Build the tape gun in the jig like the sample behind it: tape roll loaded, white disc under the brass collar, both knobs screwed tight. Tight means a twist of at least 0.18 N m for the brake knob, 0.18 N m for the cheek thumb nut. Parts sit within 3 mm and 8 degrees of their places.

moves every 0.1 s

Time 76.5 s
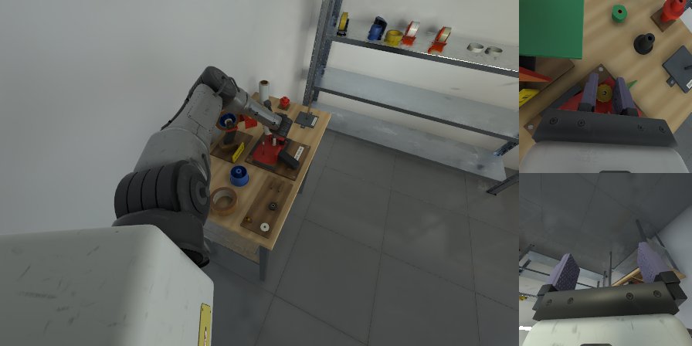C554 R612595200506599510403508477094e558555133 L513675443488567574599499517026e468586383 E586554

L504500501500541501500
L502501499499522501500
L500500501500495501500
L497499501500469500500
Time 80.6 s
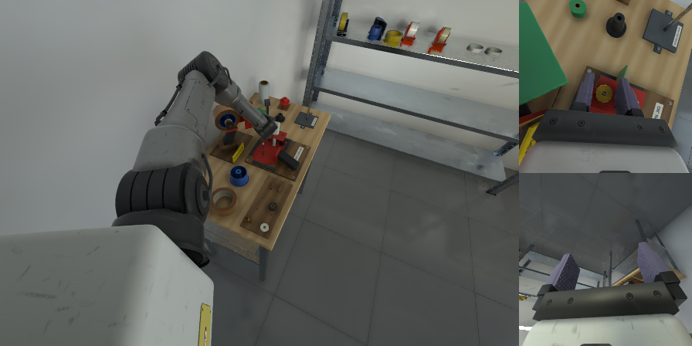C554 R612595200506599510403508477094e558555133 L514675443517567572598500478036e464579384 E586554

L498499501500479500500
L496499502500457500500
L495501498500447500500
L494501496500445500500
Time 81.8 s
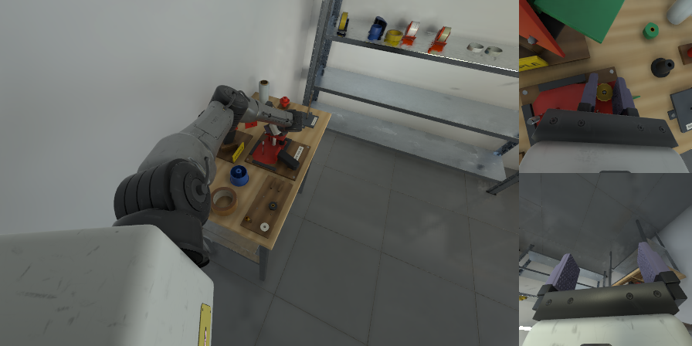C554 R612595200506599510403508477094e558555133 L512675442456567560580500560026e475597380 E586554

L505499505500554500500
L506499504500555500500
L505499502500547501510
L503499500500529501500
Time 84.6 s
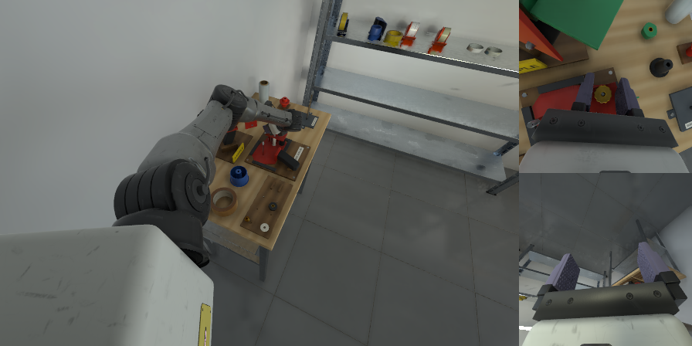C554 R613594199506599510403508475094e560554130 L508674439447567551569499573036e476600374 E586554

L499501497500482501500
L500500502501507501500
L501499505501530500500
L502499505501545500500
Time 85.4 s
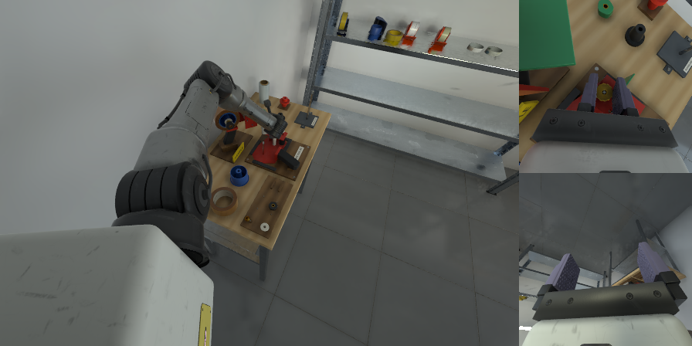C554 R612595200506599510403508477094e558555133 L514675443501567574600499500026e466583383 E586554

L502500500500524501500
L501500500500510501500
hold
hold
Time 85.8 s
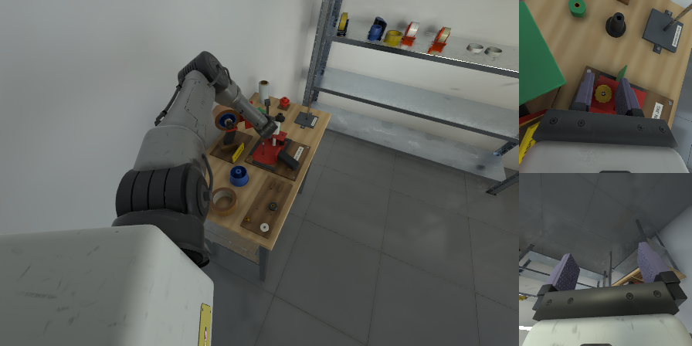C554 R613594199506599510403508475094e560554130 L511674440515567573598500480036e462578379 E586554

hold
hold
hold
L498500501500484500500
L496500501500467500500
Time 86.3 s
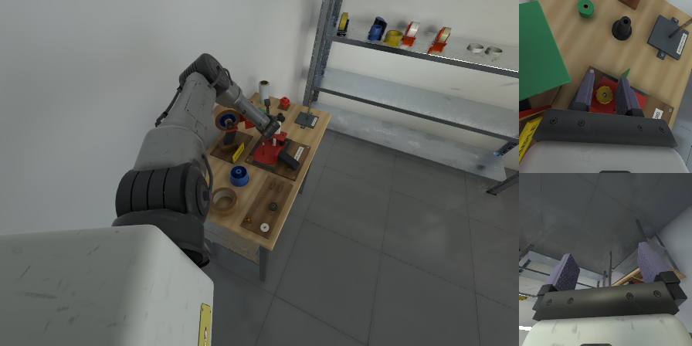C554 R612595201506599510403508477094e558555133 L514675444505567574600500493036e465580384 E586554

L496501498500460500500
L496500498500459500500
L495500498500458500500e524533493
L496500498500460500464e526532490
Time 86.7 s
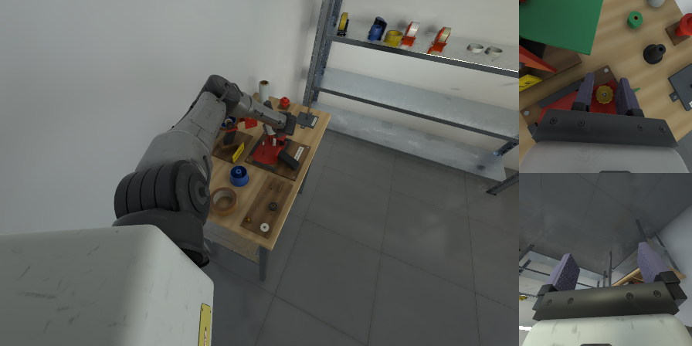C554 R612595200506599510403508477094e558555133 L512675443462567564586500552036e471593381 E586554

L499500498500473500500e520523492
hold
L500499502501513500500
L502499503501532500500
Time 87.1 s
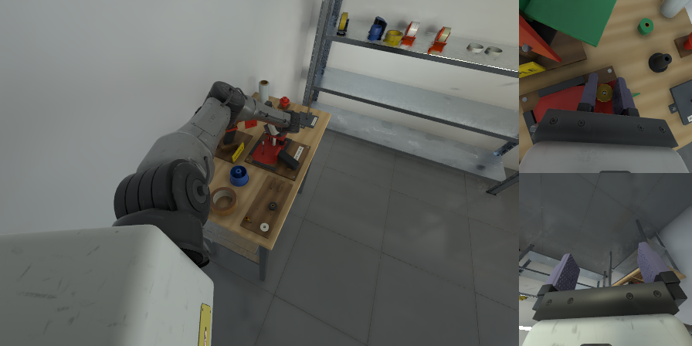C554 R612595200506599510403508477094e558555133 L512675443461567563584499554026e475597380 E586554

L503499503500541500500
L504499503500543501500
L505499502500542501500
L504499501500539500510
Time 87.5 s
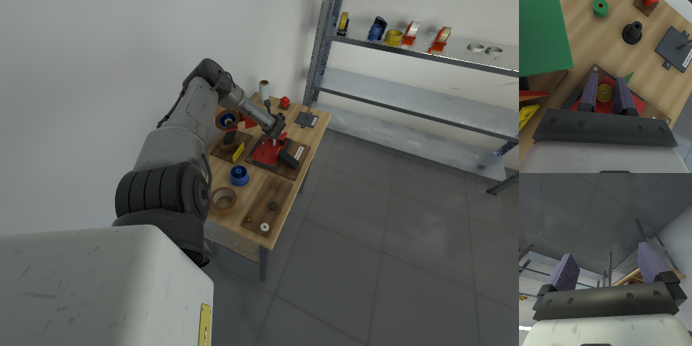C554 R612595200506599510403508477094e558555133 L514675443503567574600499496026e466583383 E586554

L503500500500527500500
hold
L499499501500489501500
L497499501500471501500
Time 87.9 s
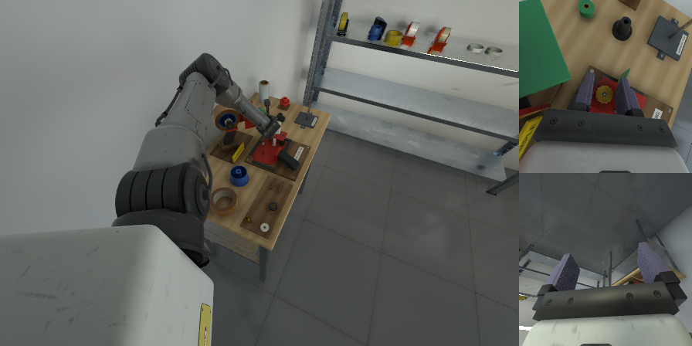C554 R613594199506599510403508475094e560554130 L510674440504567574600500495036e463579379 E586554

L496501499499462500500
L496501498500460500500
L496500498500459500500
L496500498500461500464
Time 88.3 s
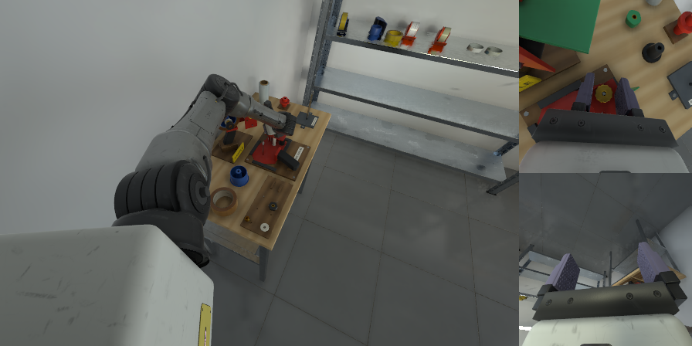C554 R612595200506599510403508477094e558555133 L512675443463567564586499550036e471593381 E586554

L497500498500474501500
hold
L501499502501513500500
L502500503501531500500
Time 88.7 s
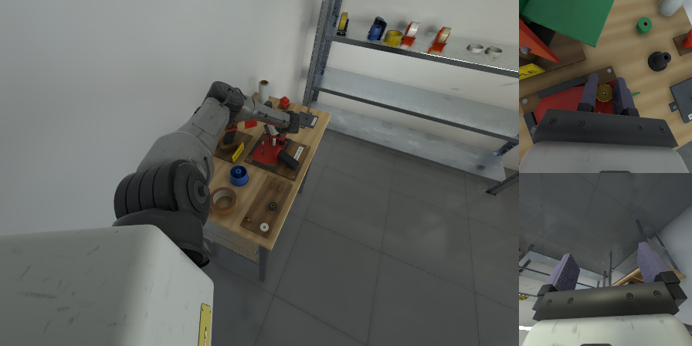C554 R612595200506599510403508477094e558555133 L512675443462567564586500552026e474597380 E586554

L503500503500540500500
L504500502500541500500
L504500502500541500500
L504500501500538501511
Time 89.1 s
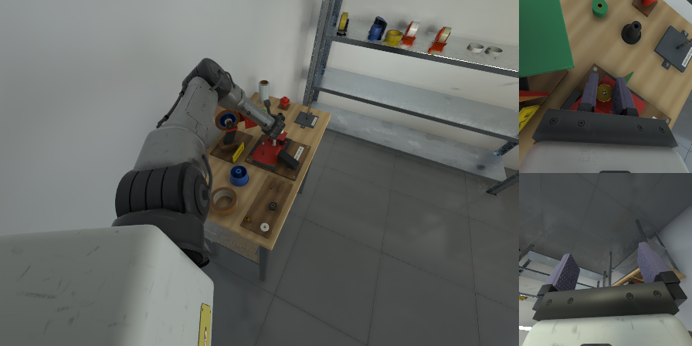C554 R612595200506599510403508477094e558555133 L514675443504567574600499496026e466583383 E586554

L503500501500526501500
L501500501499509501500
L498499502500482500500
L496499500500457500500
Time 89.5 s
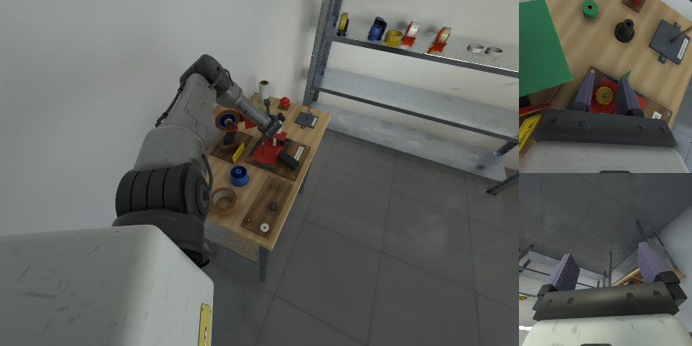C554 R613594199506599510403508475094e560554130 L510674440499566575600499502037e463580379 E586554

L495501498500445500500
L495501496499445500464
L496501496499463501500
L498501497500487501500
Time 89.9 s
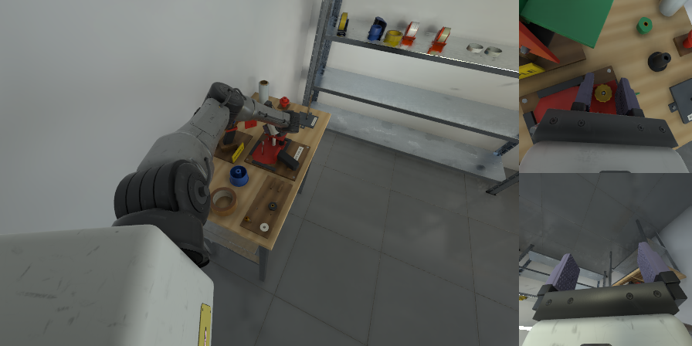C554 R614594199506599510403508475094e560554130 L508674439455567559579500561035e472597375 E586554

L501500502501519500500
L503499504501544500500
L506499504500556500500
L506499502500554500510
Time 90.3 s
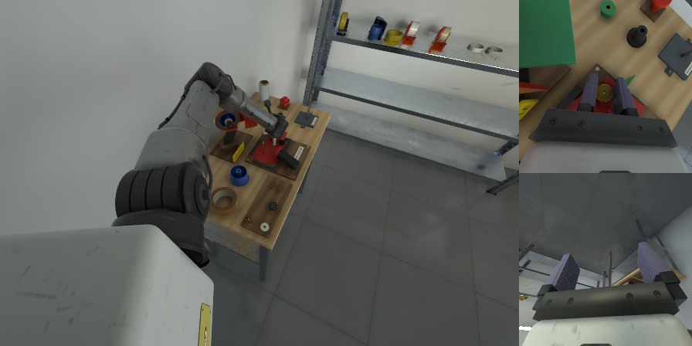C554 R612595200506599510403508477094e558555133 L514675443499567574600499502026e467586383 E586554

L504499500500537501500
L502500500499517501500
L501500500499506501500
hold
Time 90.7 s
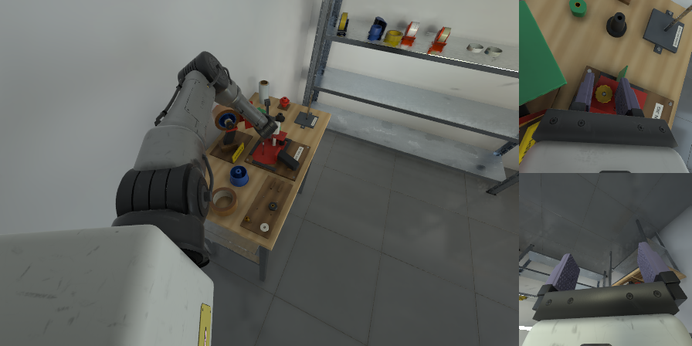C554 R613594199506599510403508475094e560554130 L511674440515567572598500480036e462578379 E586554

hold
hold
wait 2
L498499501501479499500
L495499501501457499500
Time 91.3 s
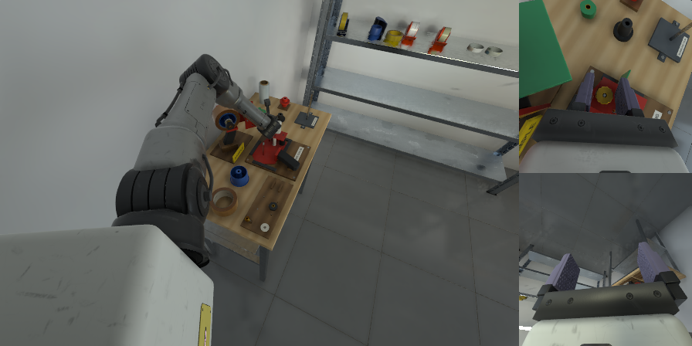C554 R612595201506599510403508477094e558555133 L514675444502566575600499498036e465581384 E586554

L495501498500447500500e520540494
L494501497499446501500
L496500496499448500500
L496501495500452500464
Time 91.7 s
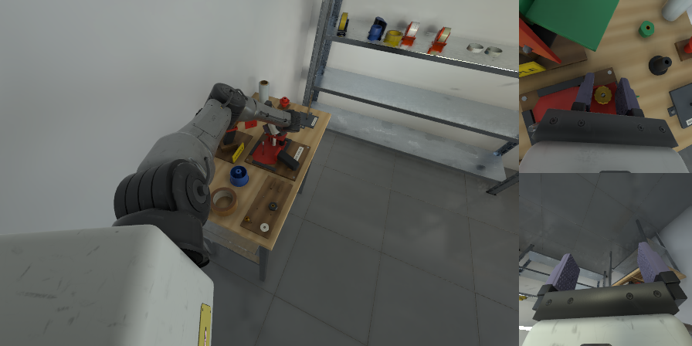C554 R613594199506599510403508475094e560554130 L508674439449567553572500570036e473597375 E586554

L498501495500468500500
L499501497500487500500
hold
L499500501
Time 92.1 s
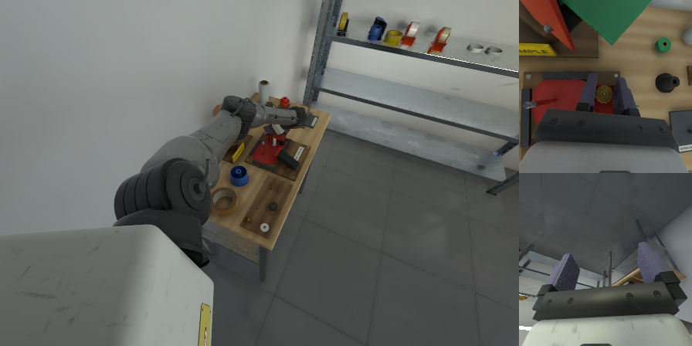C554 R612595201506599510403508477094e558555133 L511675442440567543558500581027e483605376 E586554

L501500500500500500500
L501500500500501500500
L502500502500515500500
L502500504500533500500
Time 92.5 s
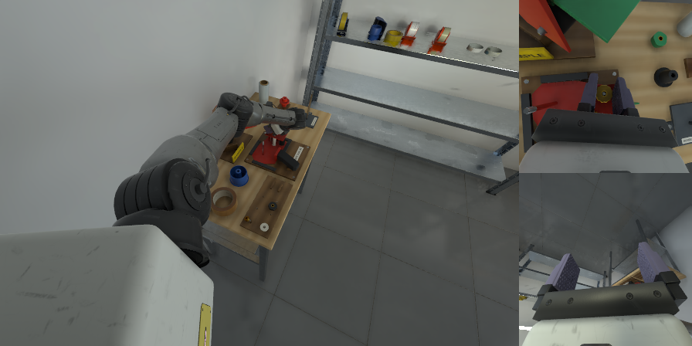C554 R612595200506599510403508477094e558555133 L511675442447567552569500572026e481603377 E586554

L503499505500546500500
L505499504500552500500
L506499503500554500500
L506499502500554501500
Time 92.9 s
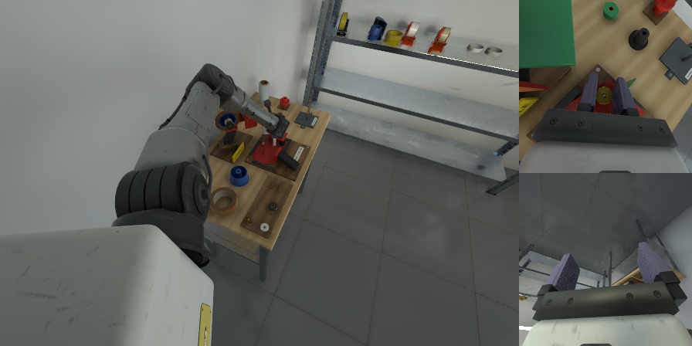C554 R612595201506599510403508477094e558555133 L514675444495567574600499507027e467587383 E586554

L505500498500543501510
L502501497499522500500
L500501497
hold
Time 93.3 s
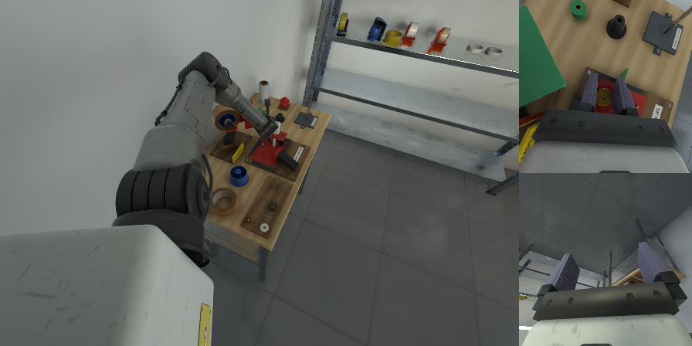C554 R613594199506599510403508475094e560554130 L511674440515567573598500481029e462579379 E586554

hold
hold
hold
hold
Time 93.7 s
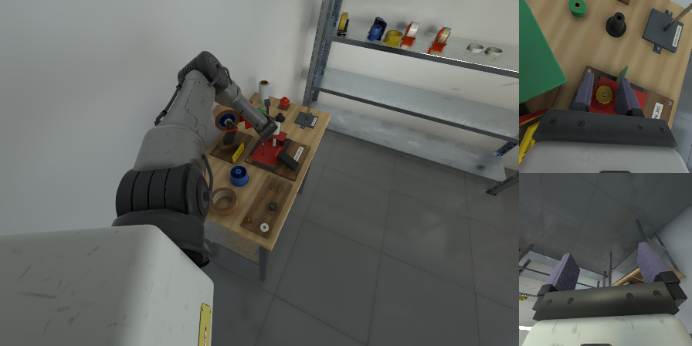C554 R613594199506599510403508475094e560554130 L511674439515567573598500480037e462578379 E586554

hold
L496493489500498500500
L492486476499497501500
L487483466498495501500
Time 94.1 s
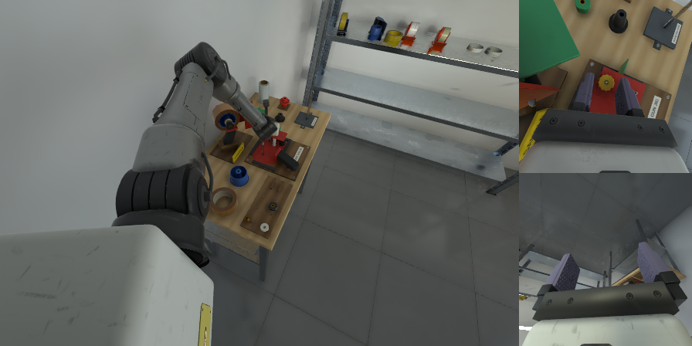C554 R612595200506599510403508477094e558555133 L512671436514568572598500481037e464574384 E586554

L482484462497494500500
L477485458495493500500
L473487456494492501540
L471491455496490501540e495478497
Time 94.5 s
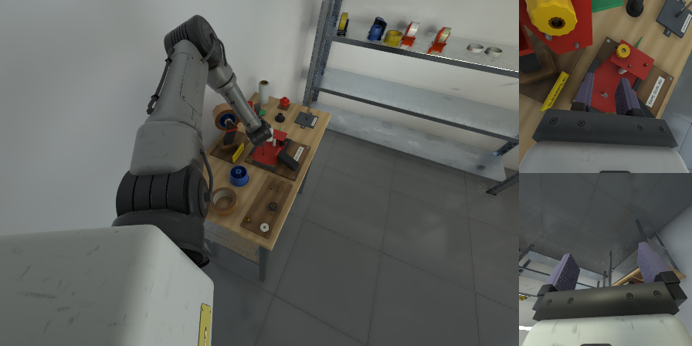C554 R613594199506599510403508475094e560554130 L499664415505572569600500494037e461559379 E586554

L469496456498489500540
L467501456500488500540
L466505458502487501540
L466509458504486501532
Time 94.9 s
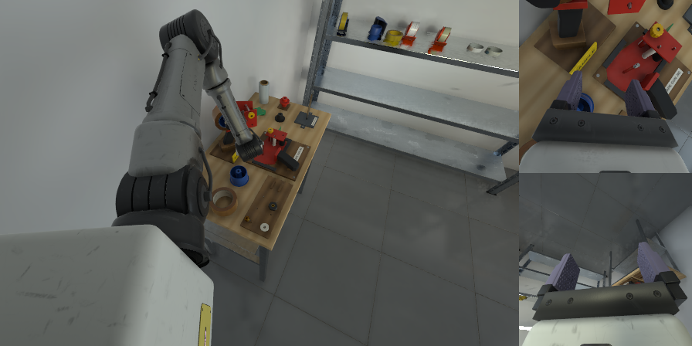C554 R613594199506599510403508475094e560554130 L485664396492571570599500512073e459556378 E586554

L467513460505486501500
L474518468504489501500
L482522478503492501500
L491520489
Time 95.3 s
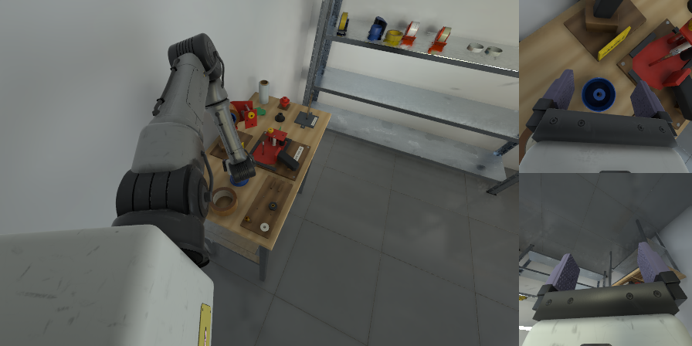C554 R612595200506599510403508477094e558555133 L478673388482567572597500524092e462568384 E586554

L497515496
L499508500
hold
hold
hold
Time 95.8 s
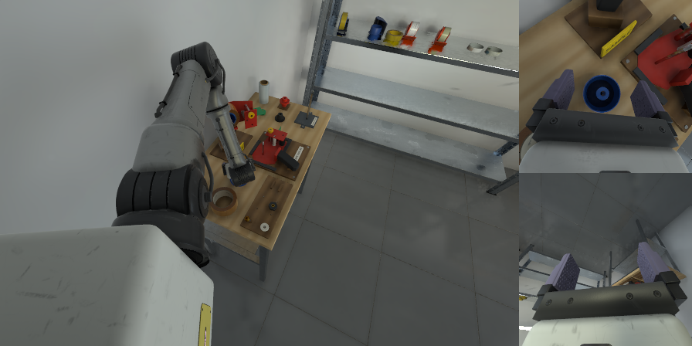C554 R612595200506599510403508477094e558555133 L477676388482567572597500524092e462573384 E586554

L500505500
L500511501
L500516501
L500517501
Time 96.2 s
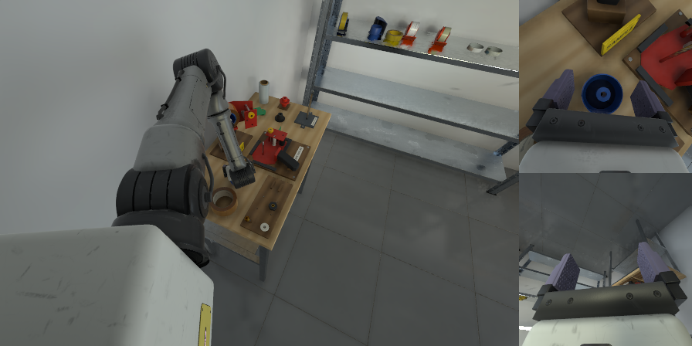C554 R612595200506599510403508477094e558555133 L478681388482567572597500524092e462576384 E586554

L500516500
L500513499
L500510500
L500507500
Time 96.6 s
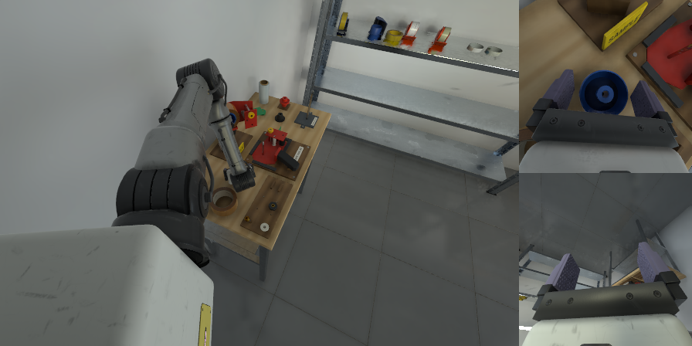C554 R612595200506599510403508477094e558555133 L478686388482567572597500524092e462582383 E586554

hold
L500501500
L500500500500500500460
L500500500500500500460
L500500500500500500460
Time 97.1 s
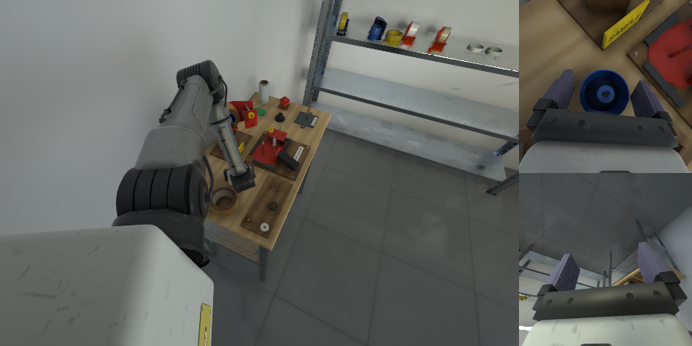C554 R612595200506599510403508477094e558555133 L478687388482567572597500524091e462583383 E586554

hold
L500500500500500500460
L500500500500500500460
L500500500500500500490
L500500500500500500490
L500500500500500500490
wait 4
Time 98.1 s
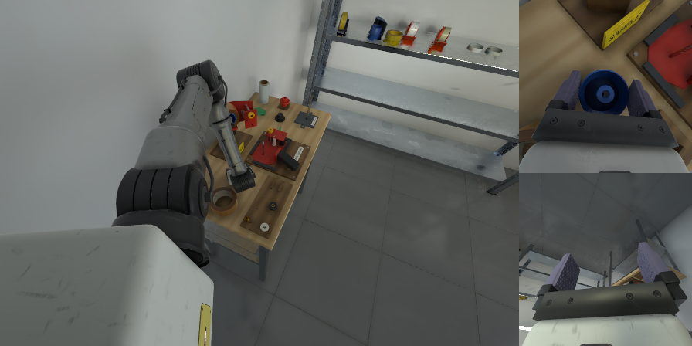C554 R612595200506599510403508477094e558555133 L478687388482567572597500524073e462583383 E586554

L501485501
L502469502
L508459509500502500500
L515456515500505500500
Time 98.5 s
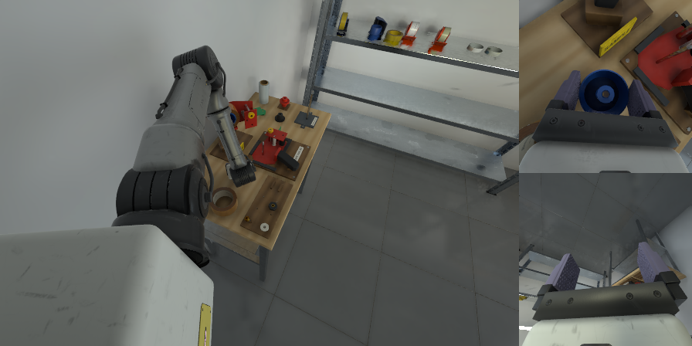C554 R613594199506599510403508475094e560554130 L477675385482567572597500525073e460571379 E586554

L522459521500506500500
L526464527500505500500
L528473532500500500500
L529480536500494500500
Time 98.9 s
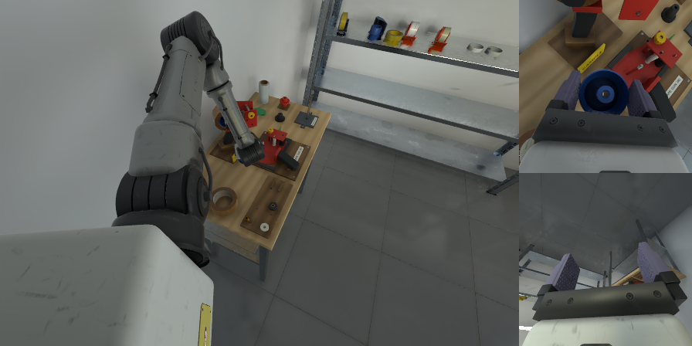C554 R612595200506599510403508477094e558555133 L489661401487567573598500518073e462557383 E586554

L529487538500489499500
L528492538501486499500
L524498533501486500500
L519502525500489500500
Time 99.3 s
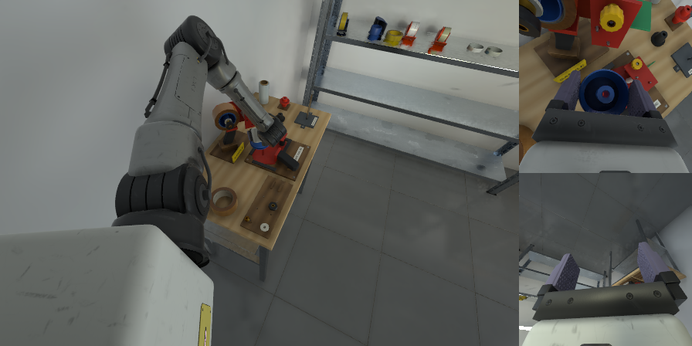C554 R613594199506599510403508475094e560554130 L498656412472567569593500538073e461561379 E586554

L510507513500494500500
L503510504
L500510500
L500509500
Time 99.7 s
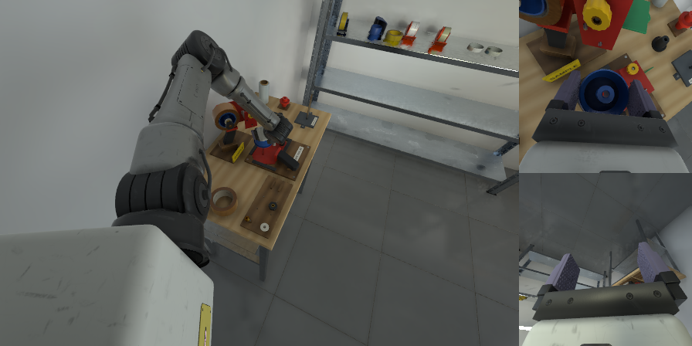C554 R612595200506599510403508477094e558555133 L504661420470567568591500541073e464568384 E586554

L500507500
L500505500
L500503500
hold
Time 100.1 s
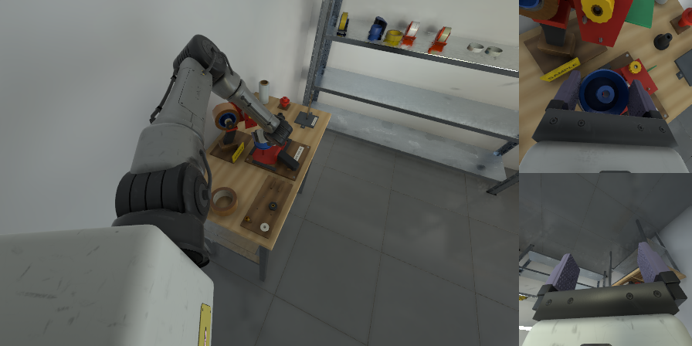C554 R612595200506599510403508477094e558555133 L504663420470567568591500541073e464570384 E586554

hold
L500507501
L500514501
L500521500
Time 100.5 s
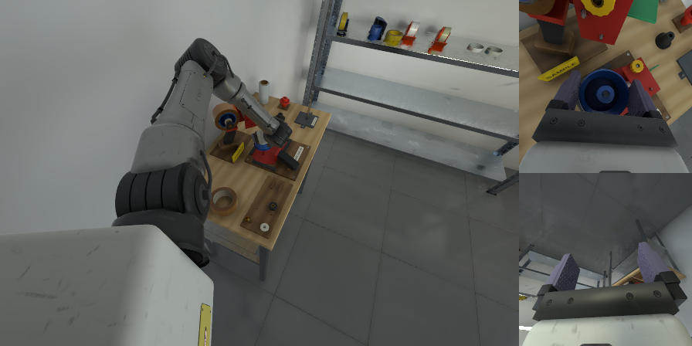C554 R612595200506599510403508477094e558555133 L504666420470567568591500541073e464573384 E586554

L500525500
L500528500
L500527500
L500522500
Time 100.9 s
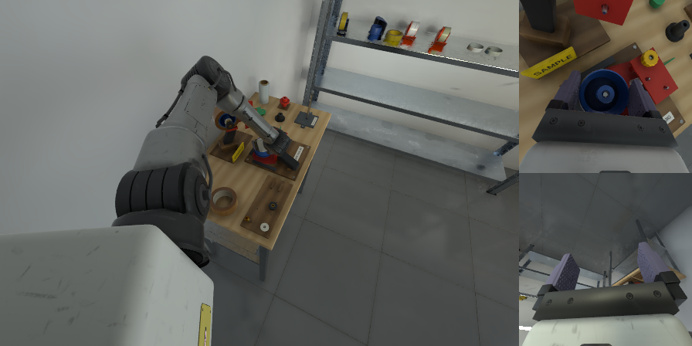C554 R612595200506599510403508477094e558555133 L504677420470567568591500541073e466583383 E586554

L500516500
L500511500
L500508500500500500513
L500504500
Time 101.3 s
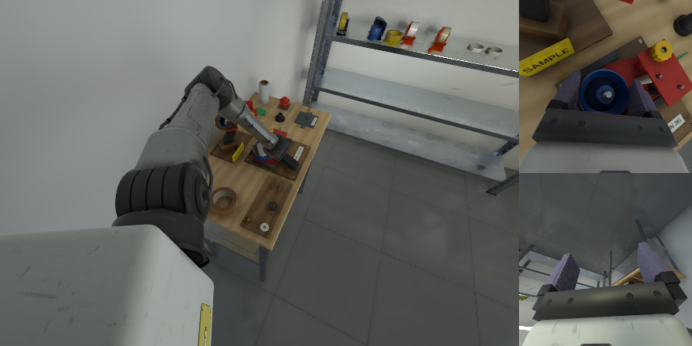C554 R612595200506599510403508477094e558555133 L504683420470567568591500541073e466588383 E586554

L500502500
hold
hold
hold
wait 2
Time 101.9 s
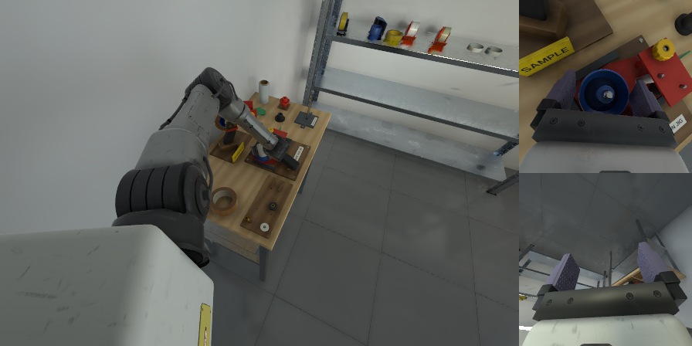C554 R612595200506599510403508477094e558555133 L504683420470567568591500541086e466589382 E586554

L504489491500505500500
L507478482500510500500
L505473475501513500500
L500476470502514501460
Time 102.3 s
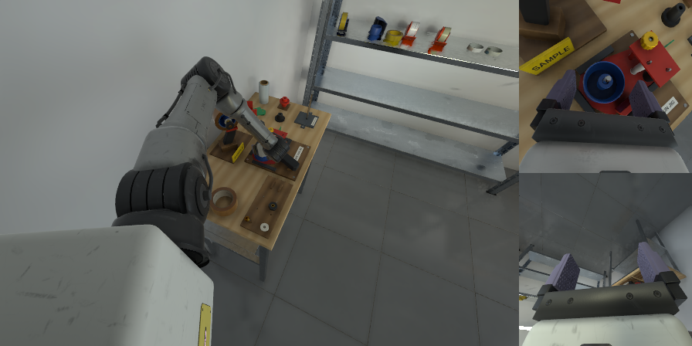C554 R613594199506599510403508475094e560554130 L503675409477567571595499531086e463580379 E586554

L490488467504513501460
L480500466505512501460
L470506465504513501500
L464506465502513501500
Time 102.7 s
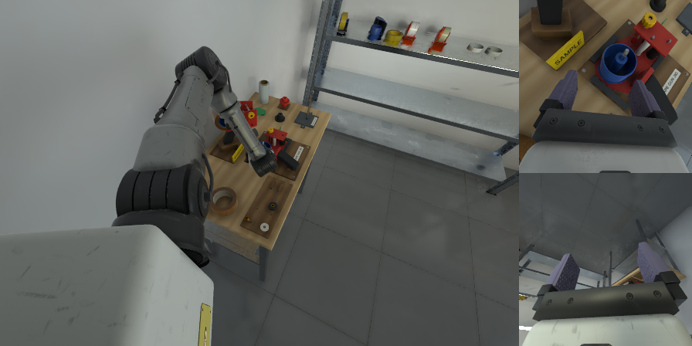C554 R612595200506599510403508477094e558555133 L498674399492562578600500510078e464576384 E586554

L462503467500514500460
L462501467499514500465
L463498467499514500500
L464497468498514500500
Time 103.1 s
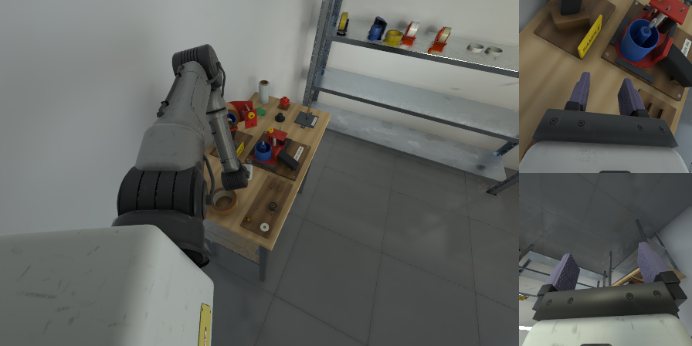C554 R613594199506599510403508475094e560554130 L479673380507562578600500491043e460572379 E586554

L465497470497514501500
L466497471497514501500
L466498470498514501500
L466500470498513501500
